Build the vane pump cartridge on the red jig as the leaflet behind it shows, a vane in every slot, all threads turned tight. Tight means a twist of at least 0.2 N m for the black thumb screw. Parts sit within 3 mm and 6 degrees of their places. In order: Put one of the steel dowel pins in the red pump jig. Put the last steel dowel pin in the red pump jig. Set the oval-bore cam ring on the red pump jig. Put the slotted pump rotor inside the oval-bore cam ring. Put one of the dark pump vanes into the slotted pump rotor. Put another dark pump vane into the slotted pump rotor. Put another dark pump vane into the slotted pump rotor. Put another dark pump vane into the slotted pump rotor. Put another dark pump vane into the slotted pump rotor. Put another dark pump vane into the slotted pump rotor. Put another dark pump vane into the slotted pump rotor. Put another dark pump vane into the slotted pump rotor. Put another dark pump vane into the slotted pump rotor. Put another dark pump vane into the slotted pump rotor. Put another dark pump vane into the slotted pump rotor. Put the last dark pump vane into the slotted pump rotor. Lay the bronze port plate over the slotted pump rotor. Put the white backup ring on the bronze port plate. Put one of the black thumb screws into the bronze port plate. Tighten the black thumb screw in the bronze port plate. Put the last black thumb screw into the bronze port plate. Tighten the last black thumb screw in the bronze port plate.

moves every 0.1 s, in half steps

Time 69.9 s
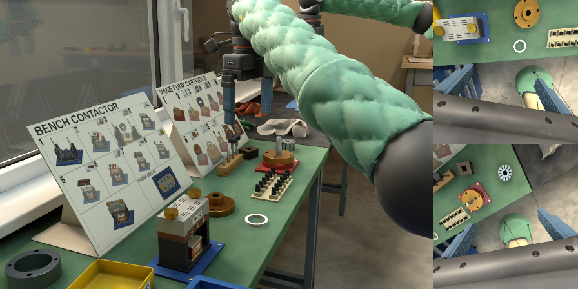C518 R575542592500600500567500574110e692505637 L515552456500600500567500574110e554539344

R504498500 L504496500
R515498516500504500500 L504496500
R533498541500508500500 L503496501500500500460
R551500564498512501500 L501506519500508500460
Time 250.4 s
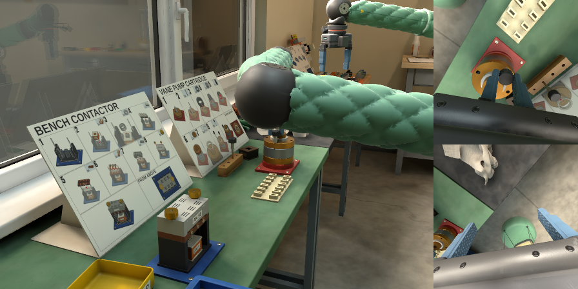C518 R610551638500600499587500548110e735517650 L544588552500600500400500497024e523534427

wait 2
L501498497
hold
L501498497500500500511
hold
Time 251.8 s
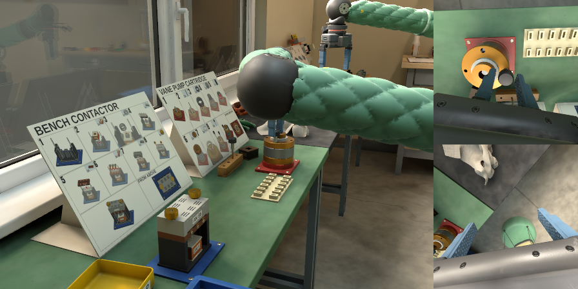C518 R610551638500600499587500548110e735517650 L544589552500600500446500416035e523530427

L501496497500388500500e503488514
L501496497500390500500
L502496499500390500500e504482511
L502498499500390500500
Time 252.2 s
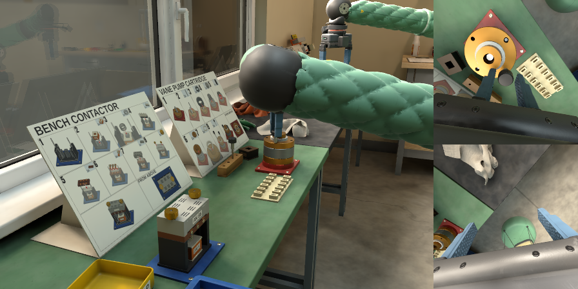C518 R610551638500600499587500548110e735517650 L544588552500600500526500403035e524526427

L500496500498388501500e503484514
L501498497500390500500
L501496497500390500500e504484511
L501498497500392500500
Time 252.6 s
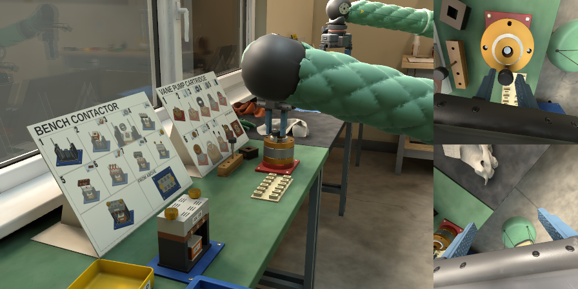C518 R610552638500600499587500548110e735517650 L544589552500600500589500455035e526521427

L502496499500388500500e506482515
L502498499500392500500
L502496499500388500500e506482515
L501496497500390500500
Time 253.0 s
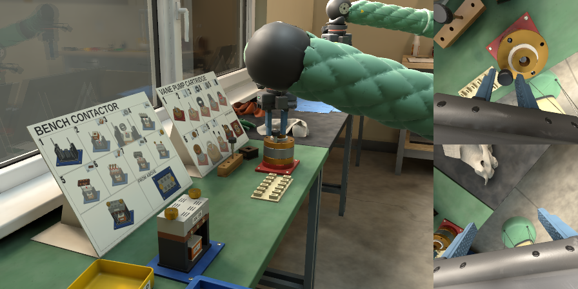C518 R610551638500600499587500548110e735517650 L544588552500600500593500536035e527517428

L501496497500388500500e507480517
L501498497500390500500
L501496497500390500500e508478514
L501498497500392500500
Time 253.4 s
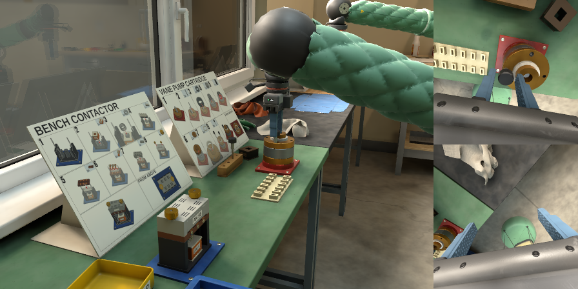C518 R610552638500600499587500548110e735517650 L544588552500600500536500593035e529511428

L500496500500390500500e509476518
L502498499500388500500
L502496499500416500500
L501498497500460500500e503492514
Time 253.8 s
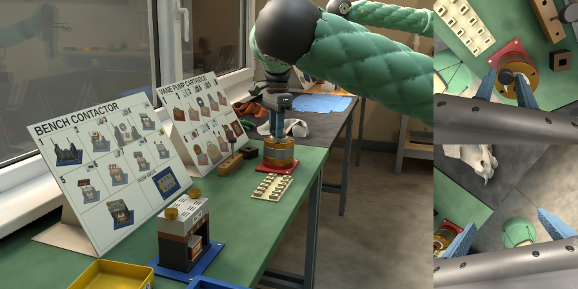C518 R610551638500600499587500548110e735517650 L544589552500600500468501595035e531506429

hold
hold
L501498497500502500465
hold
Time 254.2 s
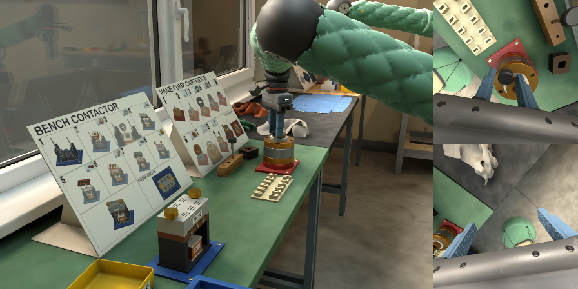C518 R610551638500600499587500548110e735517650 L544589552500600500467500594035e532505429

hold
hold
hold
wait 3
L502498499500546500500
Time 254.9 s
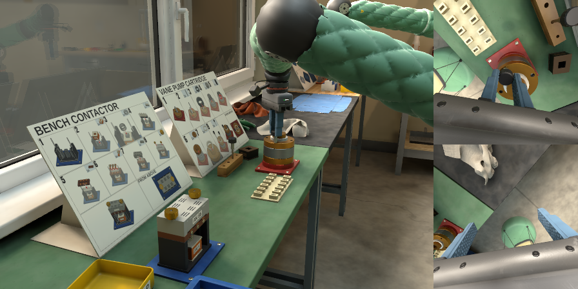C518 R610551638500600499587500548110e735517650 L544589552500600500471501596024e532505429

L502498499500592500500e484536509
L501498497502610499500e486534508
L501498497502610499500
L502498499500610500500e486534508
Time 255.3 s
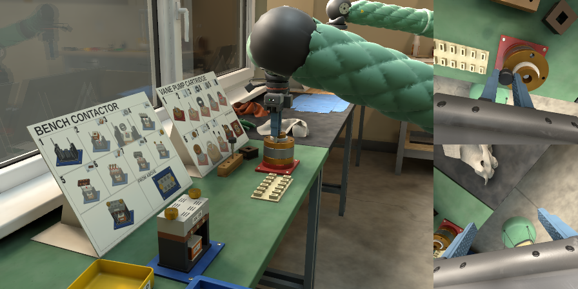C518 R610552638500600499588500548110e735517650 L544589552500600500550500587024e529511428

L502498499500612500500
L502498499502612499500e488532509
L502498499502612499500
L502498499500610500500e491526510
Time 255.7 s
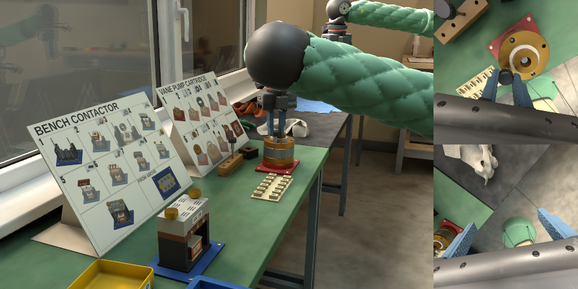C518 R610551638500600499587500548110e735517650 L544589552500600500598500520024e527516428

L502498499500610500500
L502498499500610500500e491528510
L502498499500610500500
L502498499500612500500e491526510
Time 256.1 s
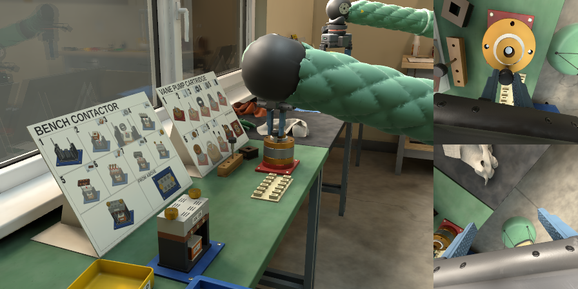C518 R610551638500600499587500548110e735517650 L544589552500600500581500441024e526521427

L502498499500610500500
L502498499500610500500e493526514
L502498499499612498500e494522511
L502498499500610500500
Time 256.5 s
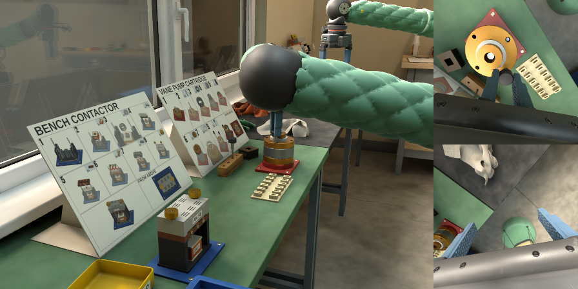C518 R610551637500600499587500548110e735517650 L544589552500600500510500401024e524525427

L502498499500608500500e494524511
L502498499500612500500
L502498499500612500500e494522513
L502498499500610500500
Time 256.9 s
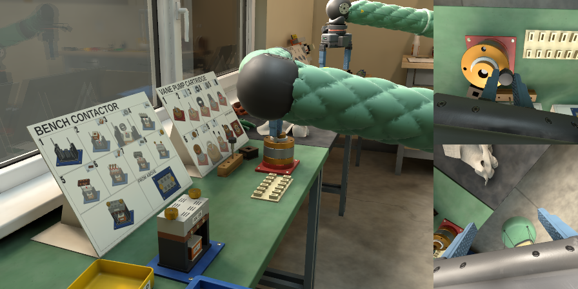C518 R610551637500600499587500548110e735517650 L544589552500600500433500426024e523529427

L502498499500610500500e496518510
L502498499500612500500
L502498499500604500500e496520510
L501498497500564500500
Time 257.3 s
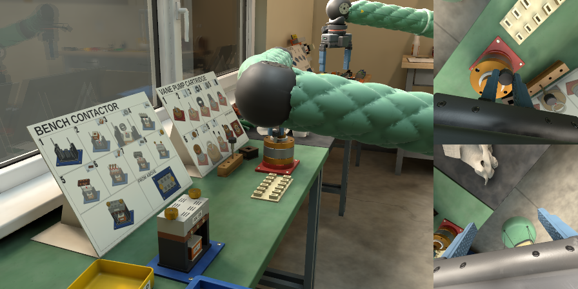C518 R610551638500600499587500548110e735517650 L544589552500600500400500493024e523533427

L501498497500524500500
hold
hold
L502498499500498500511
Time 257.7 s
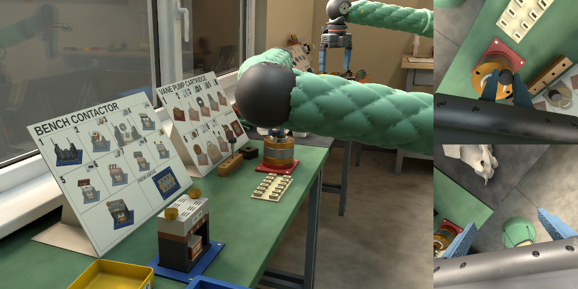C518 R610551638500600499587500548110e735517650 L544589552500600500400500498024e523533427

hold
hold
hold
L501498497500492500500
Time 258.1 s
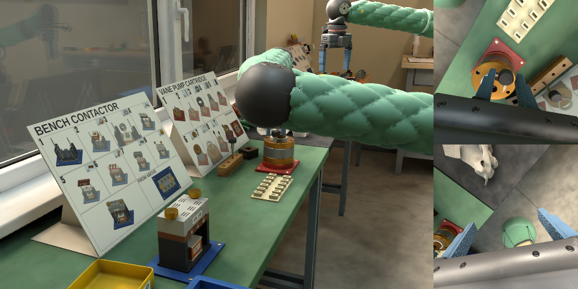C518 R610551638500600499587500548110e735517650 L544589552500600500400500496035e523533428

L501496497500454500500
L501496497500412500500e502490510
L502496499500392500500
L502496499500392500500e503488512
